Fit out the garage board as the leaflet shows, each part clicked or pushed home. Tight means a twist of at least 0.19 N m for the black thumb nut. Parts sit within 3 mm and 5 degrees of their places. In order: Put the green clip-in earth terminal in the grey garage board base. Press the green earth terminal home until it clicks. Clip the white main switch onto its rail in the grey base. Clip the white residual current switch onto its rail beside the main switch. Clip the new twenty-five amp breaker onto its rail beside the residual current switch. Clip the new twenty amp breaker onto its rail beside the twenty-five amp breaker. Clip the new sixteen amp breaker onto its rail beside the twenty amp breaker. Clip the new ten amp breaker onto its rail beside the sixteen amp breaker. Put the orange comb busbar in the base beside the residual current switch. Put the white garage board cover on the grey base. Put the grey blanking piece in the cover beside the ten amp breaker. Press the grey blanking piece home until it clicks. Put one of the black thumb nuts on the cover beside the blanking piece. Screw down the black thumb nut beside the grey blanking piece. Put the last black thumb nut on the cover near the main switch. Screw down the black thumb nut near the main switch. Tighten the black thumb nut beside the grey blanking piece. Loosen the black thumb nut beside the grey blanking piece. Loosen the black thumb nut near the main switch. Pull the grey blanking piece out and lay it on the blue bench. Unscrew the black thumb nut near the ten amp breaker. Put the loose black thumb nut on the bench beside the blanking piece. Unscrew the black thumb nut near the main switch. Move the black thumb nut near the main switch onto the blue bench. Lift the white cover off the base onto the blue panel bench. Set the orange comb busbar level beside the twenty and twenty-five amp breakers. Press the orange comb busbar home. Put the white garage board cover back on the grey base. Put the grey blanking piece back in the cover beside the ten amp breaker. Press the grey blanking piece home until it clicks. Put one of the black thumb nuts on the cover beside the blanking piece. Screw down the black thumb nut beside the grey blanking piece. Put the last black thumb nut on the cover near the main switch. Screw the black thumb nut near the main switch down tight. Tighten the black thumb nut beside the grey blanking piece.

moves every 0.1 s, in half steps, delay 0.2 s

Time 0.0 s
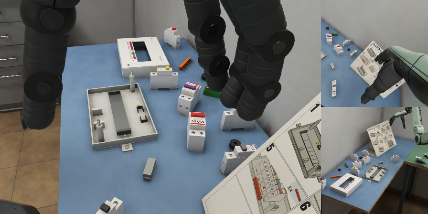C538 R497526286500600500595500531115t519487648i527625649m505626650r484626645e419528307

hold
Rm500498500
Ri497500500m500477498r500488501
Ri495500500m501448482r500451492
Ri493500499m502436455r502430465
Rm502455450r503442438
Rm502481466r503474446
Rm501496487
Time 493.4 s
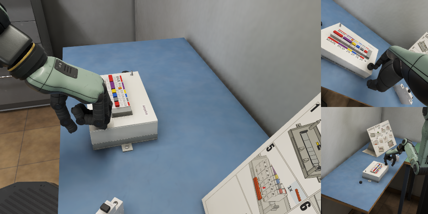C538 R463591350500600500598500519025t520526649i519588650m508552590r486548580e368542394

R482500513i500495500
R482500523
R484502531
R492504538
R501504541i499504500
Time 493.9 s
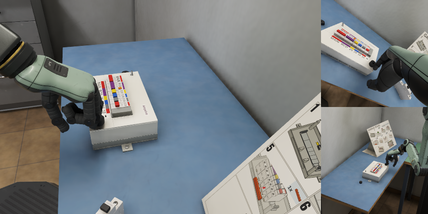C538 R459591352501600500599499517020t520526649i520579649m508552590r486548580e364542397

R509502532i498508501
R515502521i498511502
R519502510i498511502
R521502503i498511501
R522502495i498510501
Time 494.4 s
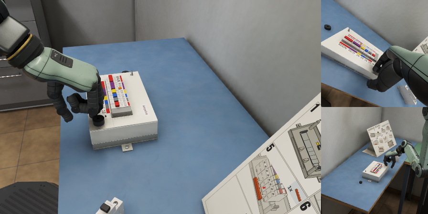C538 R460591359500600500598500519021t520526649i520581650m508552590r486548580e362542398

R521500488i498508500
R519498479
R515500474
R522500486i499498500
R527498501i500496500
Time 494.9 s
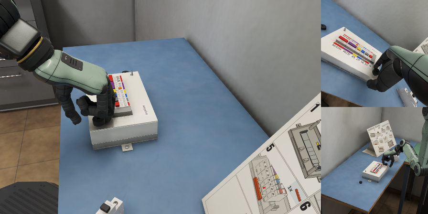C538 R465591356500600500598500519027t520526649i519592650m508552590r486548580e366542395

R519498505i501495500
Ri501495500
hold
hold
R500500500
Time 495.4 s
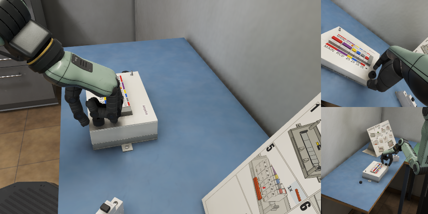C538 R469591356500600500598500519024t520526649i520586650m508552590r486548580e369542393

hold
Rt500504500i500495500
Rt500505500i501494500
Rt500505500i501494500
Rt500505500i501494500
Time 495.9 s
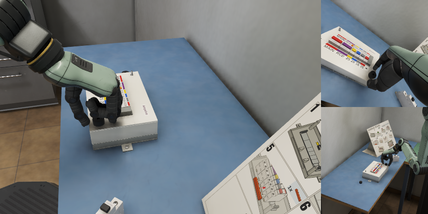C538 R469591356500600500598500519019t520529649i520582650m508552590r486548580e369542393

Rt500505500i500494500
Rt499505500i500494500
Rt499500500i500494500
Rt500503499i500497499
Rt501507498i501494498m500500498r500500498
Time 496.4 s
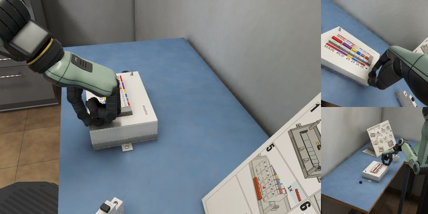C538 R469591356500600500598500519011t519533649i521575651m508552590r486548580e369542393

Rt501512497i502490497m500499496r500500496
Ri502490497
Rt501512497i502489497m500500496r500500496
Rm500500496r500500497
Rm500500496r500500497
Rm500500496r500501497
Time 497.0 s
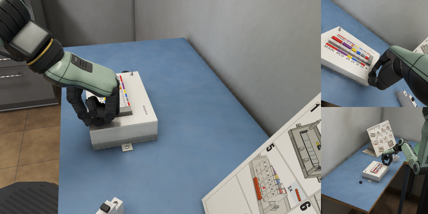C538 R469591356500600500598500519009t520535649i521574650m508552585r486548575e369542393

hold
Ri501489497m500500496r500501497
hold
Rm500501497r500501497
hold
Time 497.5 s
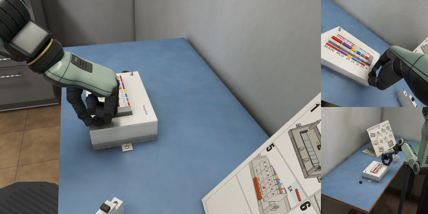C538 R469591356500600500598500519009t520535649i521574650m508552579r486550570e369542393

hold
Rm500501499r500502499
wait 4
Rt501505499i501495499m500500501r500500501
Rt500496500i500504500m500500503r500499502
Rt498495500i502504500m500500504r500499503
Rt492498500i507502500r500499503
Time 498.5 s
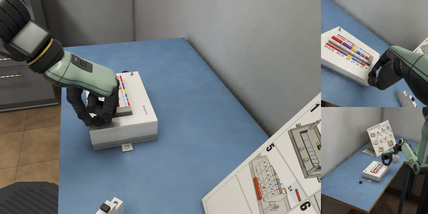C538 R469591356500600500598500519012t520534649i521575651m508554577r486552568e369542393

Rt486503500i513497500m500500502
Rt484508500i514493500m500500502r500500502
Rt490509500i510492500
Rt499509500i502492499m500500502r500500502
Rt507511499i496490497
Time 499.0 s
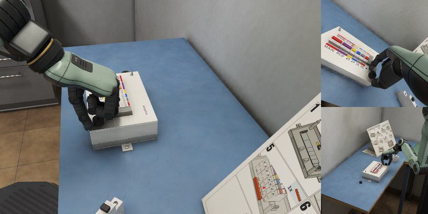C538 R469591356500600500598500519006t502537649i538571651m508554581r486551572e369542393

Rt509511499i493489497
Rt510506500i495492498m500500501
Ri495493498
Rt511506499i495493497r500500501
Rt511506498i494493497
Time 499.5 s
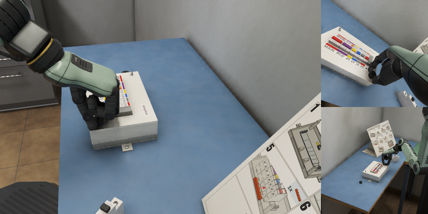C538 R469591356500600500598500519001t506541649i535568651m508554583r486551573e369542393

Rt512507497i493493496m500500501
Rt512508497i493493496
Rt512509497i494492496
Rt511511497i495491497
hold
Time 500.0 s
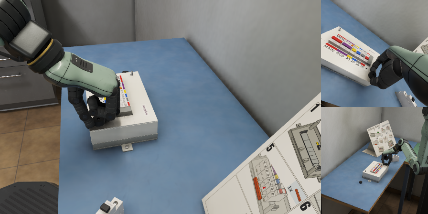C538 R469591356500600500598500519009t514536649i526573650m508554584r486551574e369542393

Rt503499500i497501500
Rt502496500i499504500
Rt501496500i500504500
Rt496498500i505503500
Rt489502500i511499500
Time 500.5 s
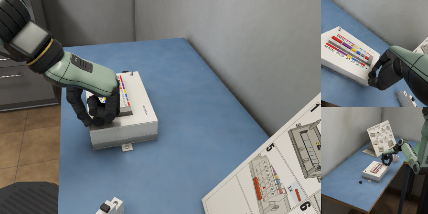C538 R469591356500600500598500519015t519531649i521577650m508554584r486551574e369542393

Rt485506500i515494500
Rt486509500i512492500
Rt494509499i505491499
Rt503510499i497490498
Rt510511499i494489497
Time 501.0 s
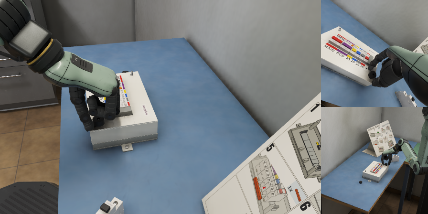C538 R469591356500600500598500519004t502539649i538570650m508554584r486551574e369542393

Rt511506500i495492498
Ri495493498
Rt510505499
Rt510506499i494493497
Rt511507498i493493496
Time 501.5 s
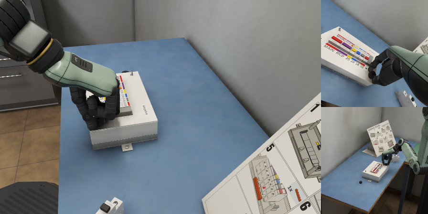C538 R469591356500600500598500519001t507540649i534568651m508554584r486551574e369542393

Rt512507498i493493496
Rt513509497i494492496
Rt512510497i495491497
Rt510511497i496490497
Rt505500500i497501500
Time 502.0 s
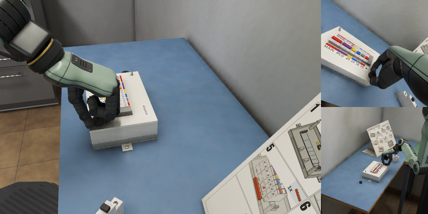C538 R469591356500600500598500519009t515535649i524573650m508554584r486551574e369542393

R498500501t503497500i499503500
Rt502496500i500504500
Rt498497500i502503500
Rt491500500i508500500
Rt485505500i513496500
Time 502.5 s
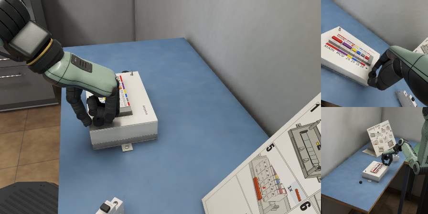C538 R469591356500600500598500519016t519531649i522578651m508554584r486551574e369542393

Rt485508500i514492500
Rt491509499i508492499
Rt501510499i501491498
Rt507511499i495489498
Rt510510499i494489497
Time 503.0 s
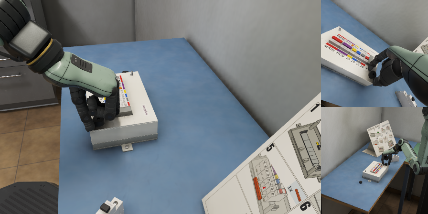C538 R469591356500600500598500519001t503541649i537568650m508554584r486551574e369542393

Rt510506500i495492498
Ri495493497
Rt510505499i494493497
Rt511506498i493493496
Rt512506497i493493496
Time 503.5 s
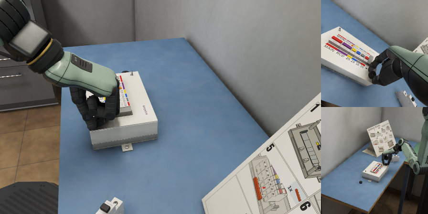C538 R469591356500600500598500519002t507540649i533569651m508554584r486551574e369542393

Rt513508497i494492496
Rt512509497i495491496
Rt511511497i496490497
hold
Rt503498500i498501500
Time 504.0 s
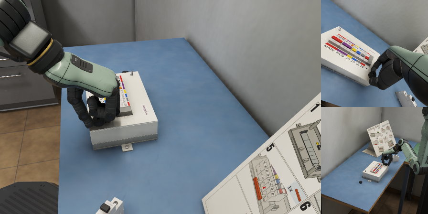C538 R469591356500600500598500519010t517535649i523574650m508554584r486551574e369542393

Rt501495500i499504500
Rt500496500i501504500
Rt494498500i506502500
Rt488503500i512498500
Rt484507500i514493500
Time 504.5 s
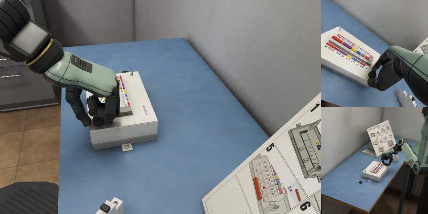C538 R469591356500600500598500519016t518531649i523578651m508554584r486551574e369542393

Rt489509500i511491500
Rt496509500i503491499
Rt505511499i496490498
Rt509511499i493489497
Rt510506500i495492498
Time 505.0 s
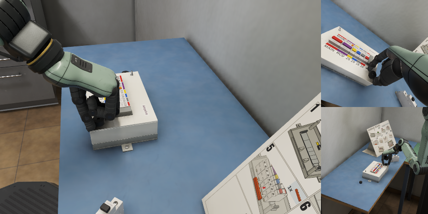C538 R469591356500600500598500519000t504542649i537567650m508554584r486551574e369542393

hold
Rt510505499i495493497
Rt511506498i494493496
Rt512506498i493493496
Rt512507497i493492496
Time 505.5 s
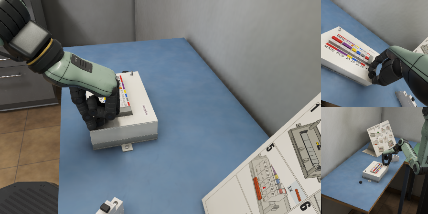C538 R469591356500600500598500519003t508540649i533569651m508554584r486551574e369542393

Rt512509497i493491496
Rt512510497
Ri497489497
Rt504500500i498501500
Rt502497500i499503500
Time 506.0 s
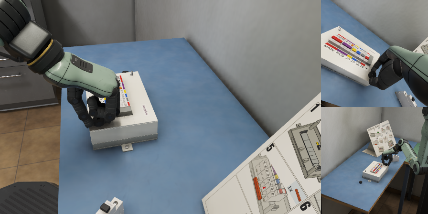C538 R469591356500600500598500519010t518535649i522574651m508554584r486551574e369542393

Rt501496500i500504500
Rt497497500i504502500
Rt490500500i510499500
Rt485505500i514495500
Rt486509500i513492500
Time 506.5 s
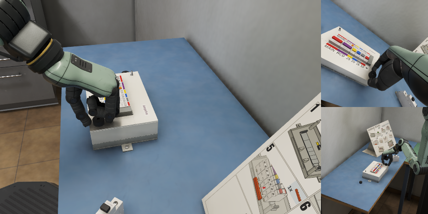C538 R469591356500600500598500519016t515531649i526578651m508554584r486551574e369542393

Rt493509499i506492499
Rt502510499i499491498
Rt508511499i494489497
Rt509510499i494489497
Rt509506500i495492498
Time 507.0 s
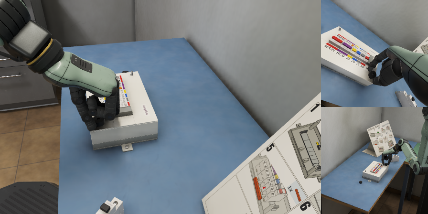C538 R469591356500600500598500519000t505542649i536567650m508554584r486551574e369542393

Rt510506499i495493497
Rt511505499i494493497
Rt511506498i493493496
Rt512507498i493493497
Rt512508497i493492496
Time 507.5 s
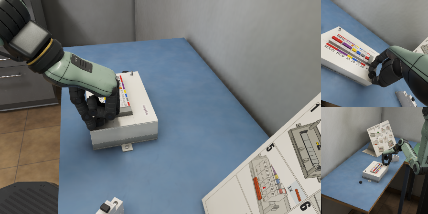C538 R469591356500600500598500519004t508539649i532570651m508554584r486551574e369542393

Rt512510497i494491496
Rt511511497i495490496
Ri498489497
Rt502498500i499502500
Rt500495500i500504500
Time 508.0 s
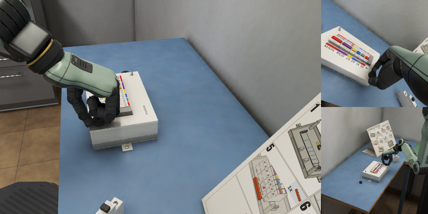C538 R469591356500600500598500519010t520535649i521574650m508554584r486551574e369542393

Rt498495500i502504500
Rt492498500i507501500
Rt486504500i513497500
Rt484508500i514493500
Rt490509500i510492500
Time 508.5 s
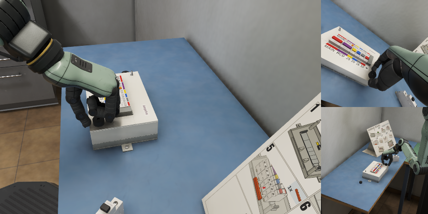C538 R469591356500600500598500519015t512531649i529577651m508554584r486551574e369542393

Rt499509499i502491499
Rt507511499i496489498
Rt509511499i493488497
Rt510506500i495492498
Ri495493497
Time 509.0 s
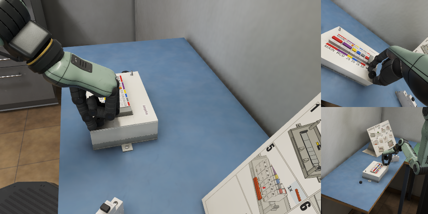C538 R469591356500600500598500519000t505542649i536567651m508554584r486551574e369542393

Rt510506499i494493497
Rt511506498i493493496
Rt512507498i493492496
Rt512508497i494492496
Rt511509497i494491496
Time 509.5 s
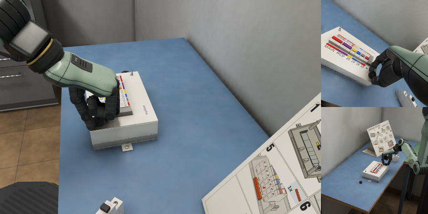C538 R469591356500600500598500519006t510538649i530572651m508554584r486551574e369542393

Rt510510497i495490497
Rt509511497
Rt503499500i498501500
Rt501496500i499504500
Rt500495500i500504500
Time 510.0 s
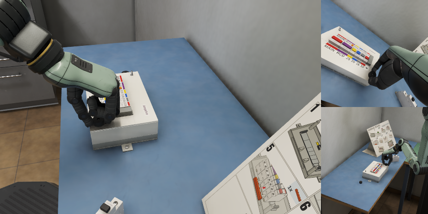C538 R469591356500600500598500519010t519535649i521574651m508554584r486551574e369542393

Rt496497500i505502500
Rt489501500i511499500
Rt485507500i515494500
Rt486509500i512492500
Rt495509499i505492499
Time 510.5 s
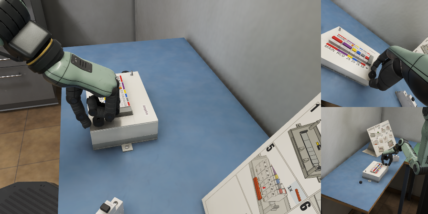C538 R469591356500600500598500519013t508533649i532576651m508554584r486551574e369542393

Rt504510499i497490498
Rt509511499i493489497
Rt510507500
Rt510506500
Rt510506499i495493497
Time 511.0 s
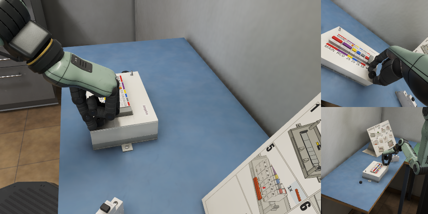C538 R469591356500600500598500519000t504542649i535568651m508554584r486551574e369542393

R500502500t511506499i494493497
Rt512506498i494493496
Rt513507497i494492496
Rt513508497i494491496
Rt512509498i494491497
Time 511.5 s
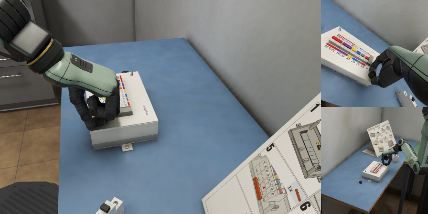C538 R469591356500600500598500519006t510538649i529572650m508554584r486551574e369542393

Rt512510498i495490497
Rt508499500i496501500
Rt507496500i498503500
Rt505495500i499505500
Rt499497500i502504500
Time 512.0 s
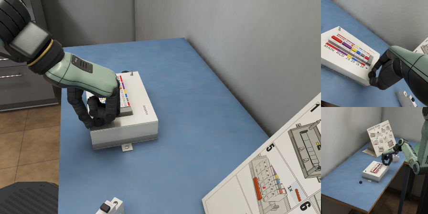C538 R469591356500600500598500519012t517533649i521575651m508554584r486551574e369542393

Rt492500500i509501500
Rt486505500i514496500
Rt485508500i514492500
Rt491509500i508492500
Rt500510500i500491499
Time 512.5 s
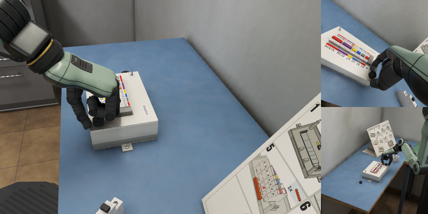C538 R469591356500600500598500519010t505535649i535574651m508554584r486551574e369542393

Rt508511499i495489497
Rt510511499i494489497
Rt510506500i495493498
Rt510505500
Rt511505499i494493497
Rt512505498i493493496
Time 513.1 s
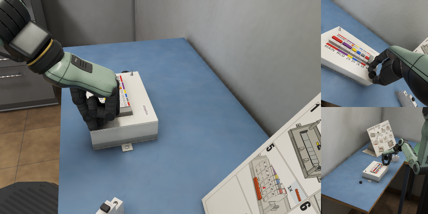C538 R469591356500600500598500519000t505542649i535567651m508554584r486551574e369542393

Rt514506498i493494496
Rt515506498i493493496
Rt516507499i494492497
Rt516508498i495491497
hold
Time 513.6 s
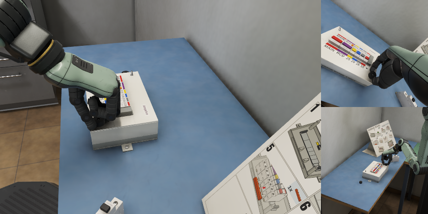C538 R469592356500600500598500519005t508539648i527572650m508554584r486551574e369542393

Rt511507499i499493498
Rt507501500i499500499
Rt506495500i499505500
Ri499505500
hold
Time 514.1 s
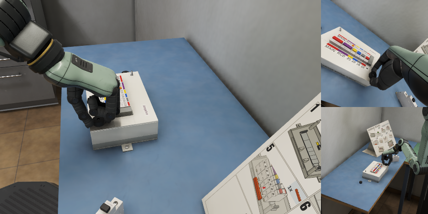C538 R469591356500600500598500519011t515534649i522575650m508554584r486551574e369542393

hold
hold
hold
Rt500501500i499501500m500500502r500499501
Ri499502500m499500503r500498505
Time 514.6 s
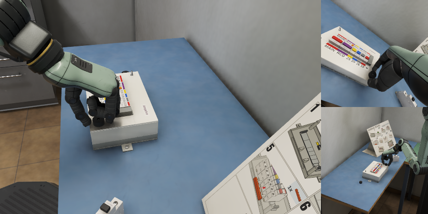C538 R469591356500600500598500519016t519531648i521579650m508554584r486551574e369542393

hold
R500498500t500498501i499503500m500500502r500499504
R500492500t500495500i499506499
R500484500t500492500i499509499m500499502
R500474500i499507500
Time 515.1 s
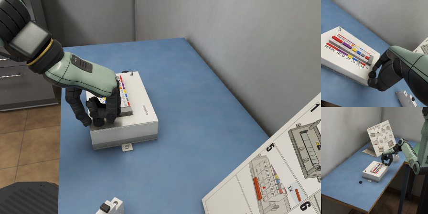C538 R469591356500600500598500519018t519530649i520582650m508554588r486549579e369542393

R502468514500502500500
R504472549500508500500
R506478579500514500500
R506486591500514500500
R506492594500514500500
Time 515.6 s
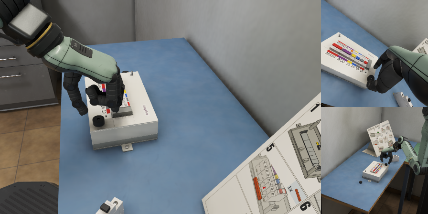C538 R470584363500600500599500514029t519523648i519590650m508553589r486549580e365542395

R507494593502516499500
R509496589502514499500
R508498587503514500500
R508500587503514500500
R506504589502514499500
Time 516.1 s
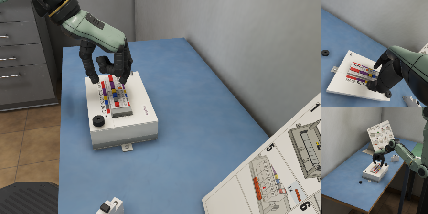C538 R471582388500600499600500500029t519523648i519590650m508553589r486549580e357542394

R506506589502514499500
R508514590502514499500
R509524594501516502500
R507534593501516502500
R507546586502514499500
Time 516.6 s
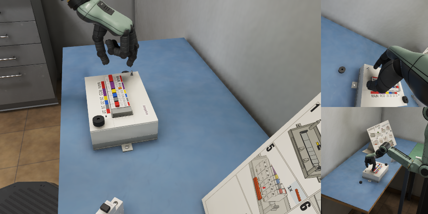C538 R473585413500600499599500486029t519523648i519590650m508553589r486549580e362542391

R505556571502512499500
R503554547
R501546523503502500500
R500528506
hold
